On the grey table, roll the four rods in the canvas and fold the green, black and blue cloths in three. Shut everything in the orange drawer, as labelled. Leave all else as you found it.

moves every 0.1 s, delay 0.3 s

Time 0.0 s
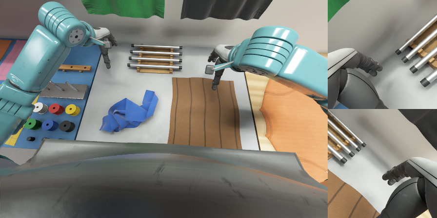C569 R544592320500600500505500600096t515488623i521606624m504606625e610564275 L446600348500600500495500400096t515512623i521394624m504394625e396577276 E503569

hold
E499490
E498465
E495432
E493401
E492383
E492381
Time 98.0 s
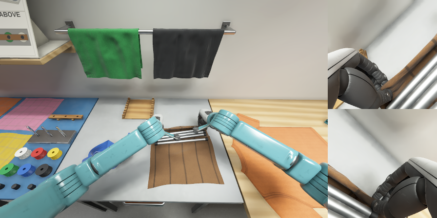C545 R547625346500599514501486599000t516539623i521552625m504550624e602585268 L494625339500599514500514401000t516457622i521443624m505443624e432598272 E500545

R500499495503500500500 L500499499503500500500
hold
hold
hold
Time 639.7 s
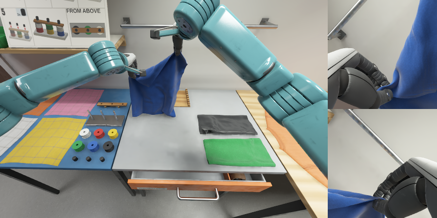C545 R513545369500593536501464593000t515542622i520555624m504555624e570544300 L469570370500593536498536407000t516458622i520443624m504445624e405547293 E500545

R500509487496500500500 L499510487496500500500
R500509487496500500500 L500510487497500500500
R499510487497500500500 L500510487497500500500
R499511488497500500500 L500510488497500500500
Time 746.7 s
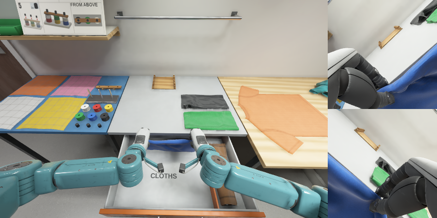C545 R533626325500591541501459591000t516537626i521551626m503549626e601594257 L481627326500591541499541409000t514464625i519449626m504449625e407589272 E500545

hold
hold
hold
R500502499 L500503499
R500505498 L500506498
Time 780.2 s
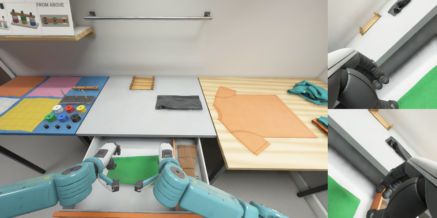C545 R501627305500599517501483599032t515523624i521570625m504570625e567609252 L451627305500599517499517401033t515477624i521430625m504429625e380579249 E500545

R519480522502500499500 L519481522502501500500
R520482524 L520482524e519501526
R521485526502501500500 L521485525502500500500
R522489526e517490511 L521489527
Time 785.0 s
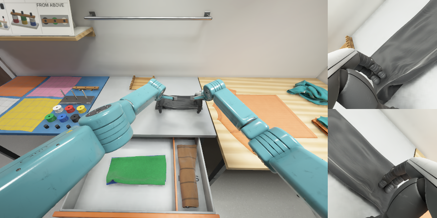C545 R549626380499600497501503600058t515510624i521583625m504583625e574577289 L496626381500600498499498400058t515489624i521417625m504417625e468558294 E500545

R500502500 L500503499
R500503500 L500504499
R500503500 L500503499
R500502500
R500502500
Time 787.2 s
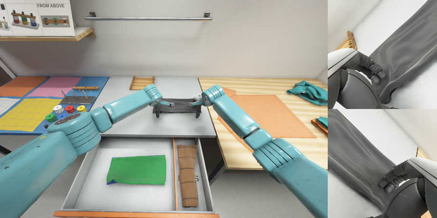C545 R545628373499600498501502600059t515510624i521583625m504584625e577583284 L492628373500600499499499400058t515490624i521416625m504416625e444568296 E500545

R494502485 L493503485
R494502484 L492502484
R494502484 L492503484
R494502484 L492503485
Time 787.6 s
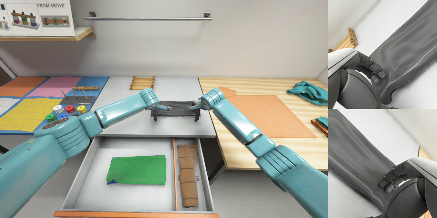C545 R543628367499600498501502600059t515510624i521583625m504584625e580586281 L489628367500600499499499400058t515490624i521416625m504416625e435571295 E500545

R494502484 L492503484
R494502484 L492503484
R494502484 L492502484
R495502484 L492502485
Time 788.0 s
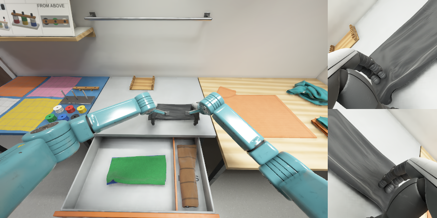C545 R541628360499600498501502600058t515510624i521583625m504584625e582590277 L486628361500600499499499400058t515490624i521416625m504416625e428573293 E500545

R495502485m500498500 L492503485m499501500
R495502485 L492503485
R495502486m500499501 L492503486
R495502486 L492502487m500501500
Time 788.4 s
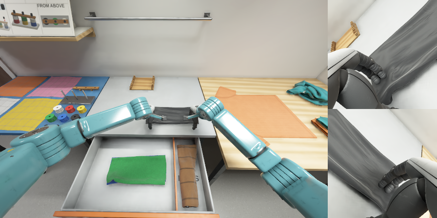C545 R538628353499600498501502600058t515510624i521583625m504584625e583592274 L483628354500600499498499400058t515490624i521416625m504416625e422574290 E500545

R496502487 L493502487
R496502487 L493503488
R496503488 L494503489
R497502489 L494503489i499501500
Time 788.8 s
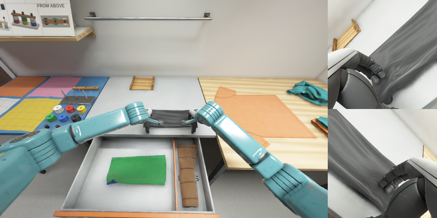C545 R536628348499600498501502600058t515510624i521583625m504583626e584594271 L481628348500600499498499400058t515490624i521416625m504417625e417576288 E500545

R497502490 L494503490
R498502492m499499500 L494503491
R499502494 L496503494
R500502497499500499500
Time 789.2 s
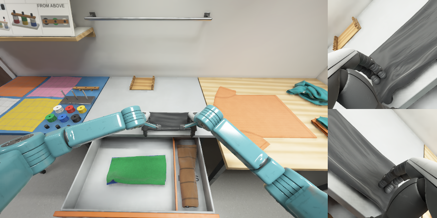C545 R534628343499600498501502600058t515510624i521583625m505583626e584596269 L479628344500600499498499400058t515490624i521417625m504417625e413577286 E500545

L498503499
hold
Rm499500499
Lm500500501
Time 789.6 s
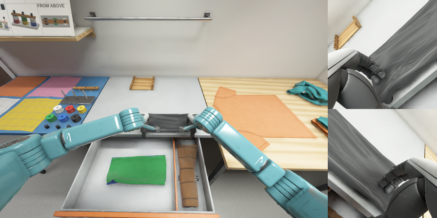C545 R533628341500600498501502600058t515510624i521583625m504583626e584597268 L478628342500600499498499400058t515490624i521417625m504417625e411577285 E500545

hold
Li500500501
R501503499503500500500m500501501 L499504499502500500500
R500506498510501500500 L499507497508499500500
R500508496515501500500 L499509496514499501500
R500509495517500499500m500501501 L499510495517499501500m499500500
R500509495518500499500t500501500i500499500 L500510495517500500500i500500499
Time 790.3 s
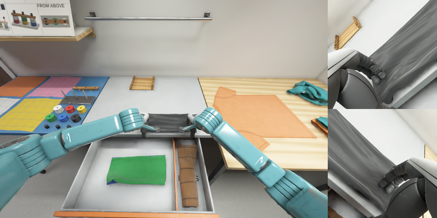C545 R533628341500600499501501600058t515510624i521584625m504583624e585597267 L478628342500600500498500400058t515490624i521417626m504417625e411577284 E500545

R500509496517500500500m500500501 L500510496516500500500m499501500
R500508496516500501500t500503500i500498500e506510479 L500509495516500500500t500499500i500498499m500501500e498514490
R500508495516500500500t500508500i500495500m500497500e504510479 L500509494516499500500t501494500i500502500m500503500e499513490
R500508495516500500500t500503500i500497500m500495500e501509478 L500508494515499500500t500498500m500503500
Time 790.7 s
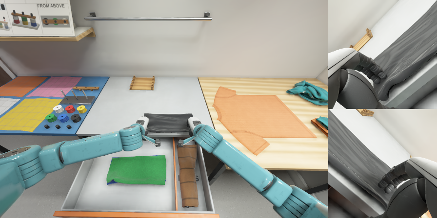C545 R533631340501597524501476597058t515510624i521583625m504584625e588601257 L478630341500597524499524403058t515490624i521417626m504416625e409583279 E500545

R499507494516500500500t500504500i500497500m500497500e499507478 L501507494515500500500t500498500i500502500m500501500
R499506495516500500500t500501500 L501507495516500500500t500495500i500505500m500503500
R500505496516500500500i500497500m500495500 L500506496516500500500t500497500m500505500
R500504495516500500500t500503500i500495500 L500504495516500500500t500496500i500505500
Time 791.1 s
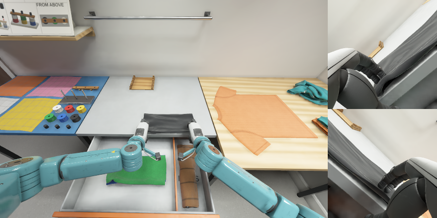C545 R533632339501588547501453588052t515515624i521581625m504584625e590605247 L478632339500588547499547412055t515486624i521417625m504415625e408588274 E500545

R499504494516500500500i500495500m500495500 L500504495517500500500i500505500m500505500
R499504494516500500500t500504500i500495500m500494500 L500504495516500500500t500497500i500505500m500505500
R499503495515500500500t500503500i500495500m500494500 L500503494515500500500t500497500i500505500m500505500
R499502496511500500500t499500500i500499500m500499499 L500502495511500500500t500497500i500505500m500505500
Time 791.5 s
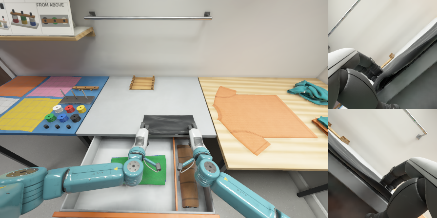C545 R533633337501575567501433575048t515517624i521578625m504580626e588608239 L478633338500575566499566425049t515483624i521420625m504419626e410593269 E500545

R499501498506500501500t500505499i500496499m500498499 Li500502500m500501500
Rt500501500i500498500m500497500 L500501500501500500500t500493499i500505499m500503499
Rt500503500i500497500m500498500 Lt500499500i500502500m500502500
Rt501508499i499494499m500496499 Lt500494499i500506499m500504499
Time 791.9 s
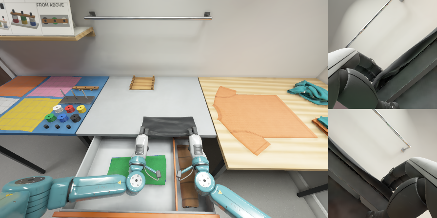C545 R533634336502559580501420559040t515520624i521574625m504575626e586609235 L478634336500559580499580441040t515480624i521425625m504424626e412597265 E500545

Rt500499500i500499500m500499500 Lt499500500i500501500m500501500
R500501500m500499500 Lt500503500m500502500
Li500501500m500502500
R500500499t500499501 L500500500500501500500t500501500i500501500m500501500
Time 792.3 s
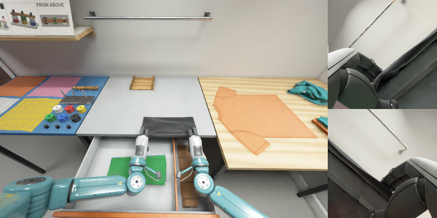C545 R533634336501558582501418558034t515524624i521572625m504574625e586609235 L478634336500558581499581442035t515476624i521427625m504426625e413597265 E500545

R500499498500499499500t500505500i500497500m500498500 L501499499501501500500t500495499i500503499m500502499
R499498498t500501500i500498500 L501497498t500499500i500502500m500503500
R499497498t500504500i500495500m500495500 L501497498501500499500t500497500i500504500m500505500
R500497498t500504500i500495500m500495500 L500497499t500498501m500505500
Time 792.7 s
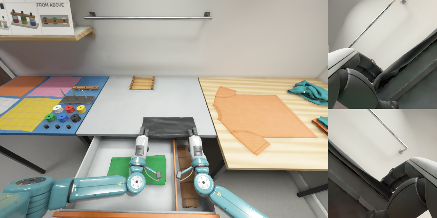C545 R533634335501558582501418558036t515522624i521573625m504573625e586609235 L478634336501558581499581442037t515478624i521426625m504426626e412597265 E500545

R501497499t500504500i500495500m500495500 L500498499500500500500i500504500m500505500
R500498499t500504500i500494500m500495500 L500498499t500497500i500504500m500505500e499497503
R500497498t500504500m500495500 L500497499t500496500i500504500m500505500
R500497498i500494500m500495500 L500497498t500496500i500504500m500506500
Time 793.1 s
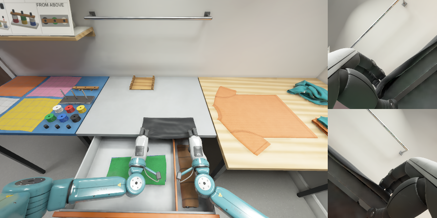C545 R533633334501558582500418558028t515526624i521568626m504569625e586609234 L479633335502557582500582443029t515475624i521430625m504431625e412597265 E500545

R500497499t500504500m500495500 L500497498t500496500i500504500m500505500
R500497500t500504500i500494500m500495500 L500497499t500496500i500504500m500506500
R500497500t500504500m500495500 L500497500t500496500i500505500m500505500
R500497499t500504500i500494500m500494500 L500497500t500496500i500505500m500506500
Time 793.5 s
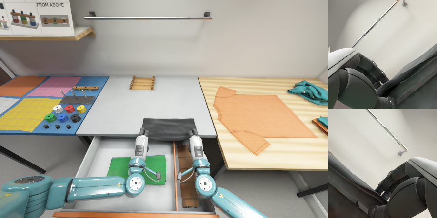C545 R533632334501558582500418558017t515531624i521562626m504563626e587609233 L479631335501557582499582443020t515471624i521435625m504437626e412596266 E500545

R500497500t500504500i500493500m500494500 L500497500t500496500i500505500m500506499
Rt500504500i500493499m500494499 L500498500t499496500i500505500m500506499
R500499501t500505500i500492498m500494499 Lt499496500i500505500m500506500
R500500500t500506500m500494500 Lt500495500i500505500m500505500
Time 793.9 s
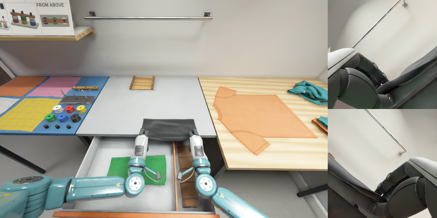C545 R533630333501558582500418558007t516535624i521557626m504557626e587609233 L479630334501557582499582443010t516466624i521440625m504443626e411596266 E500545

Rt500507499i499497499m500494499 Lt500495500i500506500m500506500
Ri499495498m500497498 Lt500493499i500506499m500502499
Rt500513496i498490497m500495497 Lt500496499i500508498
Rt501519493i498486495m500493496 Lt501489496m501506497
